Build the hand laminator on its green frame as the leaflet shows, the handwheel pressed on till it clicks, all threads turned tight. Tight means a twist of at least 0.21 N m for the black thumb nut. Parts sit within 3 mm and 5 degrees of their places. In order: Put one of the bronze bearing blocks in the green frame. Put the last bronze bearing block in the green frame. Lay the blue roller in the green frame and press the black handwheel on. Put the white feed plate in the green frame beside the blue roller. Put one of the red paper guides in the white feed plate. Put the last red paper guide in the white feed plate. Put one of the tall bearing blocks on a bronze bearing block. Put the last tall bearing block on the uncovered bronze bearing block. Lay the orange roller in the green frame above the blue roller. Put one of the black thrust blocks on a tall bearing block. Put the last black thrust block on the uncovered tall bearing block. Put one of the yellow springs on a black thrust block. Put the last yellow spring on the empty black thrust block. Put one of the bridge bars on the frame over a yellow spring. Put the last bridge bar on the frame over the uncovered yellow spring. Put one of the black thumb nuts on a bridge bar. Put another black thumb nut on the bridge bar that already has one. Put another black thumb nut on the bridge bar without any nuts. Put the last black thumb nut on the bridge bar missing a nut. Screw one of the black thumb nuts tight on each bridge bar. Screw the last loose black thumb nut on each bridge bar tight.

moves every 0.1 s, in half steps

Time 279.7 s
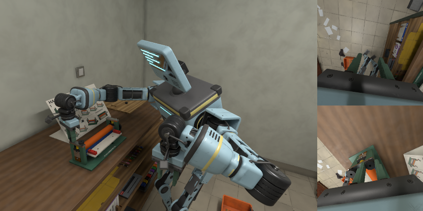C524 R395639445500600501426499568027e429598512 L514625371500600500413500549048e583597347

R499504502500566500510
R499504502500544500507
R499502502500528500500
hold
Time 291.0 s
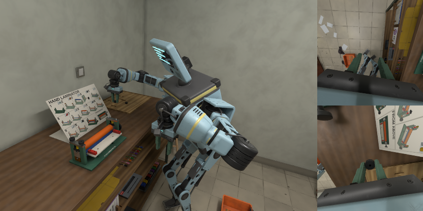C524 R422639573500600501406500534027e465603634 L512625413500600500420500560048e577597380

R530482375498502499500
R531482376
R533482377500502500500
R537486379500504500500
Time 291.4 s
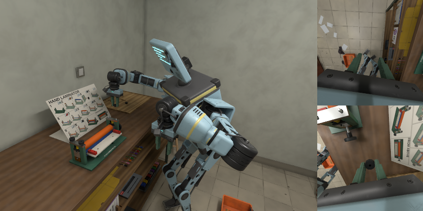C524 R428636547500600501407500536027e453599617 L512625413500600500420500560048e577597380

R540488378
R541490384498502499500e471482405
R536492397
R531496417
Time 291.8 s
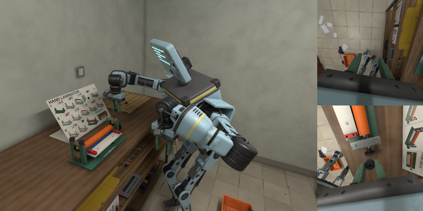C524 R436633522500600501407500537027e446596596 L512625412500600500420500560048e577597380

R521502443
R512510465499502502500
R506508485
hold
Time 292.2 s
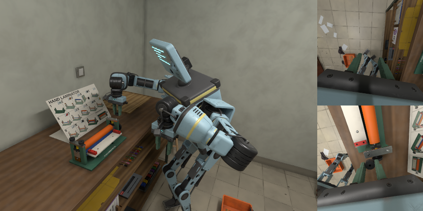C524 R439634513499600500408499538027e445596588 L512625412500600500420500560048e577597380

R500500500
hold
hold
hold
R498504490501500498500
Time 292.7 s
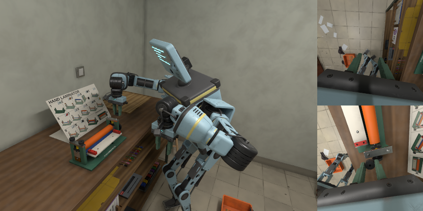C524 R439635513499600500408499538027e445596588 L512625413500600500420500560048e577597380

R494510481
R493514478503500499500
R495512484503500499500
R498508492
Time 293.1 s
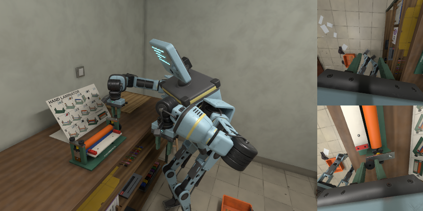C524 R438637509501600502408500538027e445597583 L512625412500600500420500560048e577597380

hold
hold
hold
R500504500
R500508500
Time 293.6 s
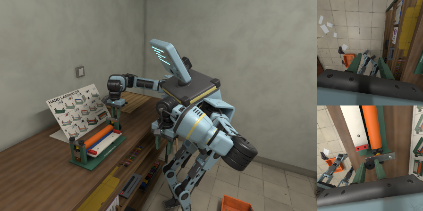C524 R438638509501600502408500538027e445597583 L512625412500600500420500560048e577597380

R500512500
R500512500
hold
hold
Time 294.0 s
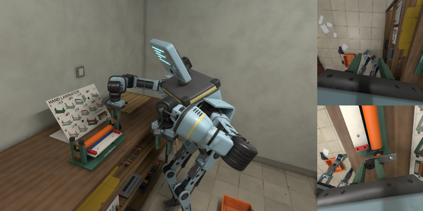C524 R438639509501600502408500538027e445598583 L512625413500600500420500560048e577597380

R500504500500524500500
R500504500502550501500
R500504500502574501500
R500504500502592501500
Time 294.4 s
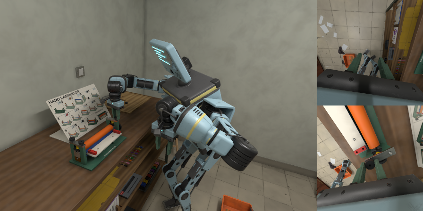C524 R438639509501600502425499566027e445598583 L512625413500600500420500560048e577597380

R500504500502602501500e502488501
R499504502502602501500
R499502502504586502500
R499502502504564502510
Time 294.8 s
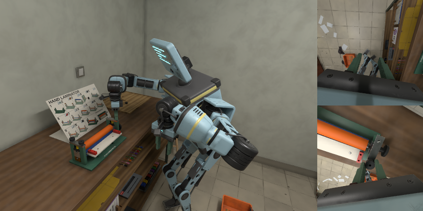C524 R438639509501600501479499598027e445596584 L512625412500600500420500560048e577597380

R499502502504544502507
R499502502504526502500
R500498500502512501500
hold
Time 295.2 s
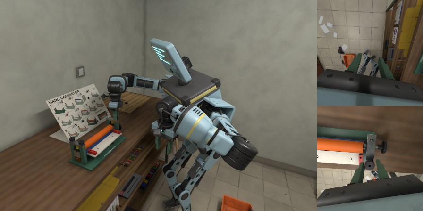C524 R438640509501600502508498600034e445596583 L512625413500600500420500560048e577597380

hold
hold
R500484500
R499468506500498500511
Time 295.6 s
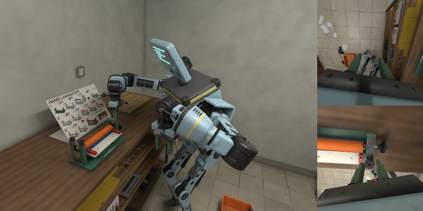C524 R438637509501600502508498600034e445595583 L512625413500600500420500560048e577597380

R497464535500496500500
R494474567500492500500
R493488594500488500500
R493504607498488499500
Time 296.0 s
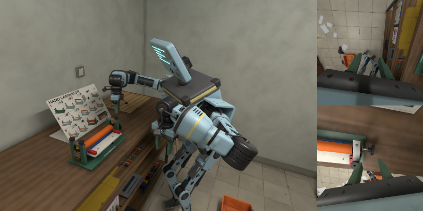C524 R437633524500600502501498600045e447594595 L512625413500600500420500560048e577597380

R491512611498488499500
R491514611500486500500
R491516611502486501500
R491518611500486500500e549512596
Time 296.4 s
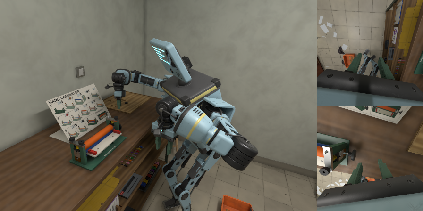C524 R436636548500600501491499600045e454598617 L512625412500600500420500560048e577597380

R492518609500486500500e554510590
R492518609500488500500e561516586
R492520609500488500500e564514577
R492524609500486500500e568512572
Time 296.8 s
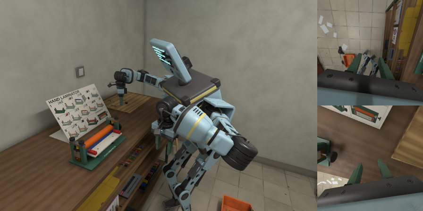C524 R435640569500600501483499598045e467601636 L512625413500600500420500560048e577597380

R490524608500486500500
R490524608500488500500
R492524609502488501500
R493526607502486501500
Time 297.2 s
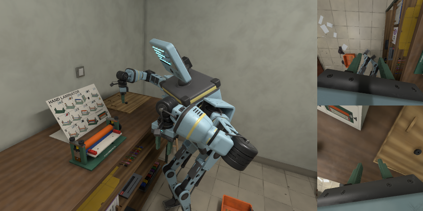C524 R433645593500600501473500596045e483604649 L512625413500600500420500560048e577597380

R491526606500486500500
R492528609500486500500
R492528609500488500500
R492528609502488501500
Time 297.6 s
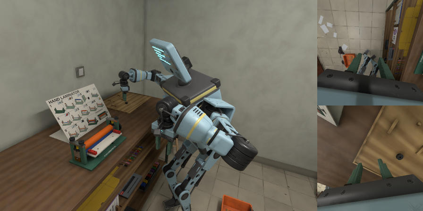C524 R432652619500600500463500593045e497604656 L512625413500600500420500560048e577597380

R491530606502486501500e541504517
R492530604500486500500e536504512
R491528597500488500500e527504510
R494524585500490500500
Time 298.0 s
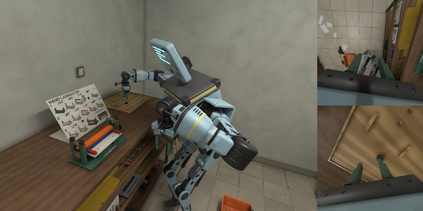C524 R430658641500600500454500589045e505605659 L512625413500600500420500560048e577597380

R496518563500492500500
R498514542502494501500
R499506520
R499500506
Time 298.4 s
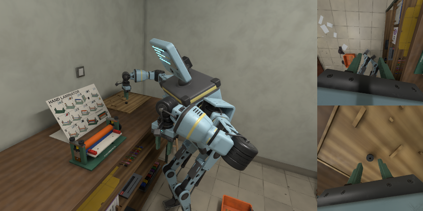C524 R430661648500600500451500587045e506605659 L512625413500600500420500560048e577597380

hold
hold
R501512498500500500494
R503524499
R502536501
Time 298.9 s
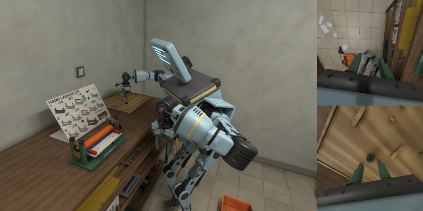C524 R430663648500600500451500587039e506605659 L512625412500600500420500560048e577597380

R502544501500502500500
R500540500
R501532498
R501524498
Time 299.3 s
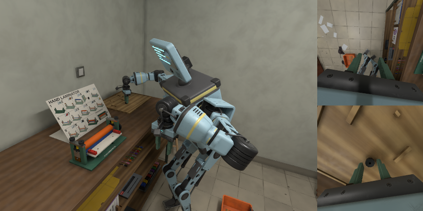C524 R430671648500600500452500588039e506604659 L512625413500600500420500560048e577597380

R500518500
R500510500
hold
R500500500
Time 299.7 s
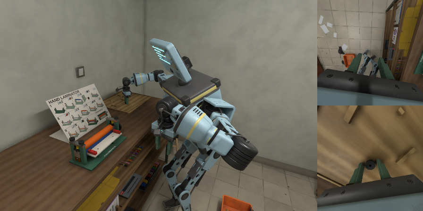C524 R430674648500600500452500588039e505605659 L512625413500600500420500560048e577597380

hold
R500500500500500500461
hold
hold
hold
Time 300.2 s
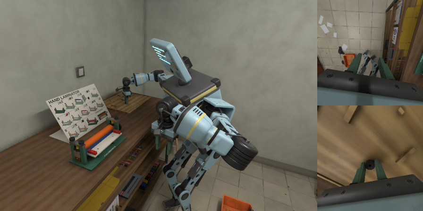C524 R430674648500600500452500588027e505605659 L512625413500600500420500560048e577597380

hold
hold
R500482500
R499462497
R498444478e502506501
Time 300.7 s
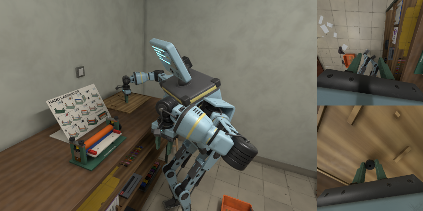C524 R430668648500600500452500588027e506604659 L512625413500600500420500560048e577597380

R500434453500498500500
R500438419500496500500
R500450389498496499500
R498458375498496499500
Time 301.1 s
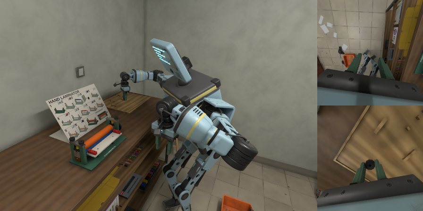C524 R430656628500600500450500586027e503605658 L512625413500600500420500560048e577597380

R499460370498496499500
R499462370500496500500
R500464371500496500500
R500466371498496499500
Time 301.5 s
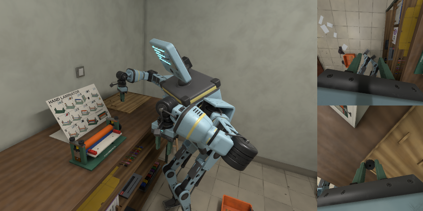C524 R430648601500600500447499585027e489604653 L512625413500600500420500560048e577597380

R500466371498496499500e418492450
R499468368498496499500e416486437
R499468368500496500500e415484426
R501472369500496500500e419486418
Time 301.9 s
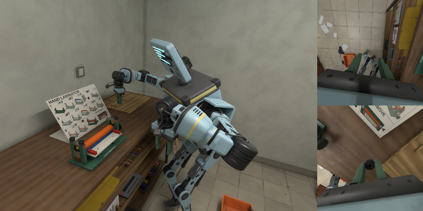C524 R429642576500600500445500583027e470602639 L512625413500600500420500560048e577597380

R500474371498496499500e426484413
R499476370498496499500e430482402
R499476368498496499500e436482394
R502480368499496502500e445484390
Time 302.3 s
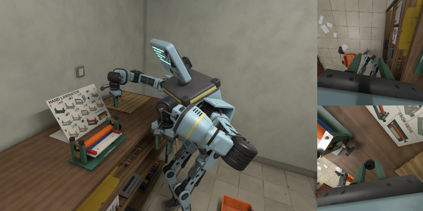C524 R429636544501600500442500582027e455598618 L512625413500600500420500560048e577597380

R500484371499496502500e455486388
R499486386499496502500e468482397
R500494405498496499500
R499500434
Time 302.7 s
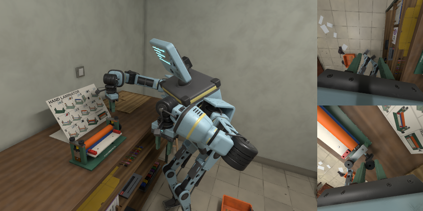C524 R428633523500600500440500580027e447595596 L512625412500600500420500560048e577597380

R500510462
R499508484
R500504496
hold
hold
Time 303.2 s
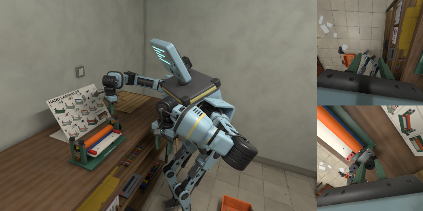C524 R428634518500600499440501580027e446595591 L512625413500600500420500560048e577597380

R490504493502498501500
R481510485
R479514484502500501500
R483514489
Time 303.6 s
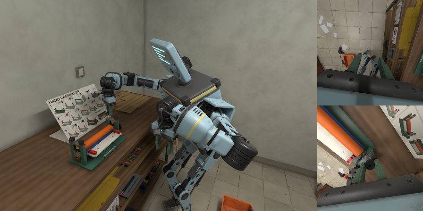C524 R425636515500600501439500579027e445596588 L512625412500600500420500560048e577597380

R490508493502500501500
hold
hold
hold
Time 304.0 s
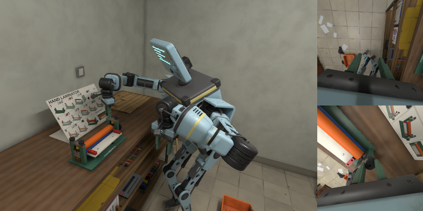C524 R424637514499600501439499579027e445596587 L512625412500600500420500560048e577597380

R500504500500502500500
R500510500498502499500
R500514500
R499512502
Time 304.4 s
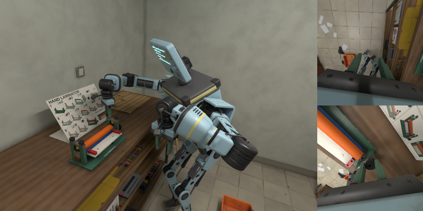C524 R424639515500600501440499580027e445597587 L512625413500600500420500560048e577597380

hold
R500504500
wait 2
R500504500500524500500
R500504500500550500500
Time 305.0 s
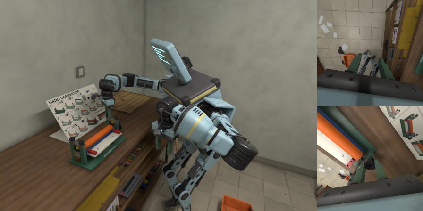C524 R424639515500600501445499584027e445597587 L512625413500600500420500560048e577597380

R500504500500576500500
R500504500500594500500
R500504500500602500500
R499504502500600500500e501492503
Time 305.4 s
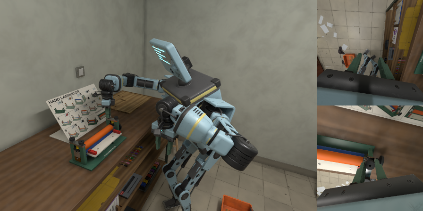C524 R424639514500600501506499600027e445597587 L512625412500600500420500560048e577597380

R499504502500584500500
R499504502500566500510
R499504502500544500507
R499502502500528500500
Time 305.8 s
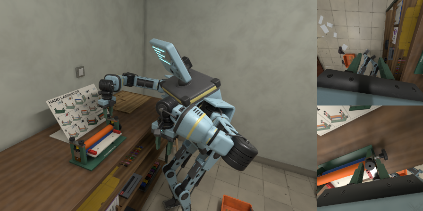C524 R424640515500600501553499585034e445596587 L512625412500600500420500560048e577597380

R502498501
hold
hold
hold
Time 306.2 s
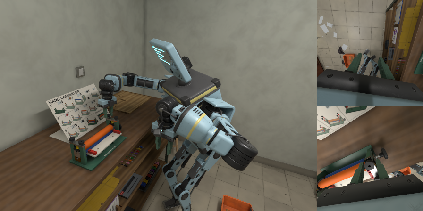C524 R424640515500600501557499582034e445596587 L512625413500600500420500560048e577597380

R500484500
R501468498500496500503
R504462493499476502500
R506466489500452500500
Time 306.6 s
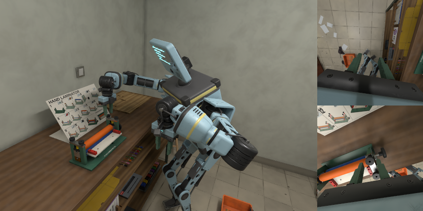C524 R425633514499600500547500588037e445594587 L512625413500600500420500560048e577597380

R507478488500438500500
R507490488500434500500
R507496486500432500500
R507498486500432500500
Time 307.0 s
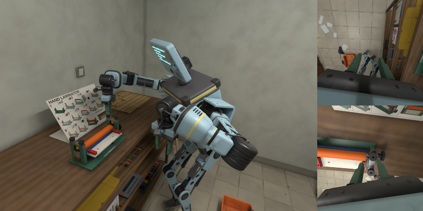C524 R426631511500600500499500600037e445593584 L512625413500600500420500560048e577597380

R507498486500432500500
R507498486500432500500
R507498486499434502500
R507498486499434502500
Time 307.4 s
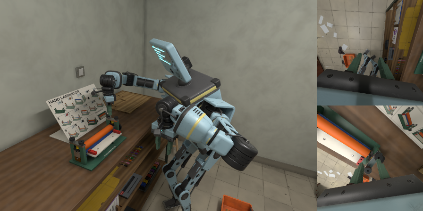C524 R427631508499600500456500590037e445594581 L512625412500600500420500560048e577597380

R507498486500432500500e501494489
R507498488500432500500
R507498486500432500500
R507500486500434500500
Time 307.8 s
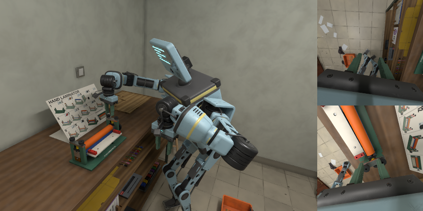C524 R429630505500600500415500552037e445593578 L512625413500600500420500560048e577597380

R507498486500434500500
R507498486500432500500
R507498486499432502500
R507498486499432502500e503480490
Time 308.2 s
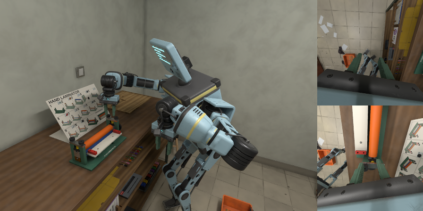C524 R431630502499600499400499505037e445594576 L512625412500600500420500560048e577597380

R509498487500432500500e504476493
R507496486500432500500
R507498486500434500500
R507498488500434500500
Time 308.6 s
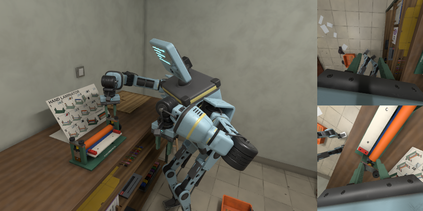C524 R432629499500600499410499456037e446591573 L512625412500600500420500560048e577597380

R507500488502432501500
R507498486500432500500
R510498485500432500500
R509498487500432500500
